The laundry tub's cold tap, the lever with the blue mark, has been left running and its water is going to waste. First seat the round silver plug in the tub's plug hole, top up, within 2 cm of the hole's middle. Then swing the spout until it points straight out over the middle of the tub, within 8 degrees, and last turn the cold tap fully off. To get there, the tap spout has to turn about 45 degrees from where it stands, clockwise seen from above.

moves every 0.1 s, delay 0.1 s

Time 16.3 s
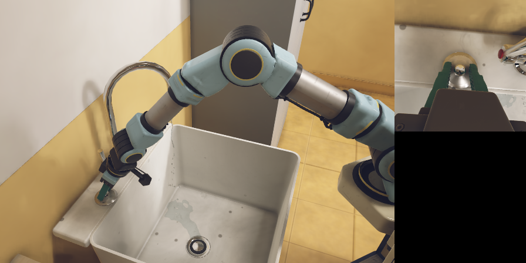C539 R431689420456588516535500594029e526572408

R500499500500500500470
hold
R501499500
hold
hold
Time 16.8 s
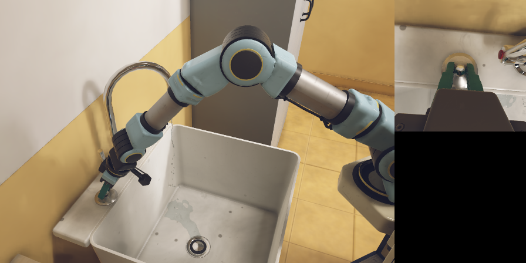C539 R431689420456588516535500594019e525572408

R503493500
R506486498
R518482498500498501500
R532484498500496500500
R543494500500494500500
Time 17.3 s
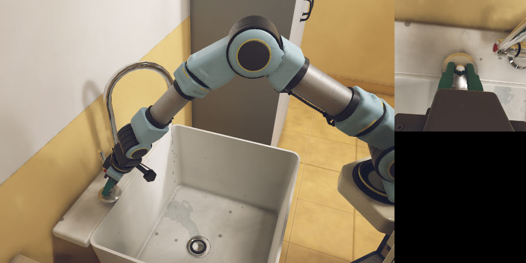C539 R438683419455588515532500595019e531563407

R549507501500492500500
R550519503500491500500
R547526504500491499500
R544533505500491499500
R540536506500491500500
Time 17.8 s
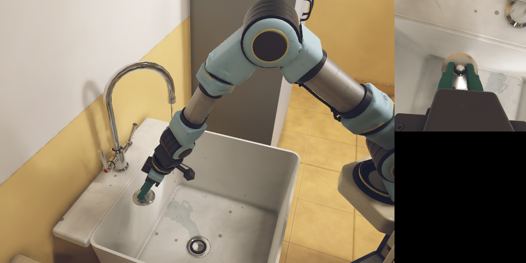C539 R463694421454588507516500599019e533558400

R537537507500491500500e482524483
R537538507500491500500e480529488
R537539507500491500500e480532495
R537539507501491500500
R537539507501491500500
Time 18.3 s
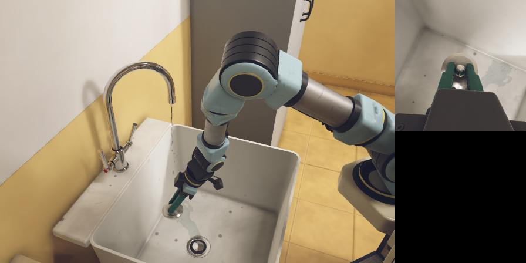C539 R483715425453588500499500600019e523574394

R537539507500491500500
R535541507500492500500
R532543506500493500500
R524544505500494500500
R516545503500496500500e490551508
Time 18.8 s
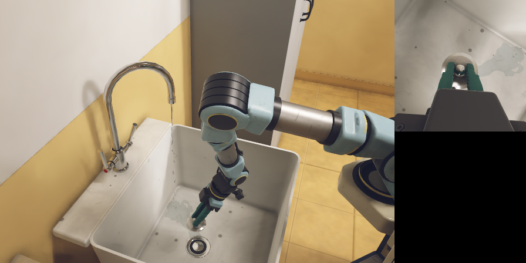C539 R500738428454588493485500599019e514598400

R508538502e493543502
R504527501
R501514500
hold
R501500500
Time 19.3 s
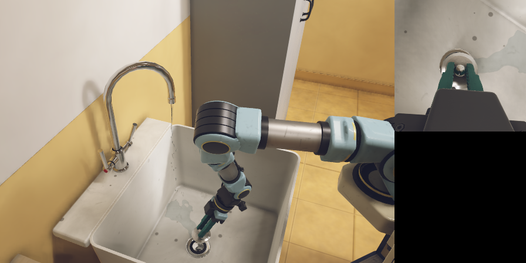C539 R502751429454588492484500599019e512612401

hold
hold
hold
hold
hold
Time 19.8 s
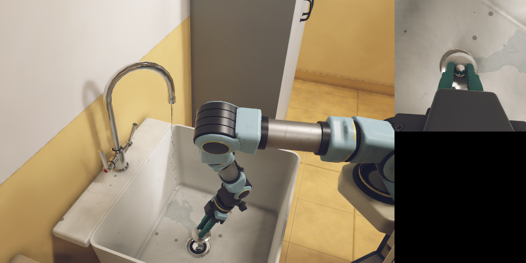C539 R502751429454588492483500599019e512612401

hold
hold
hold
hold
hold
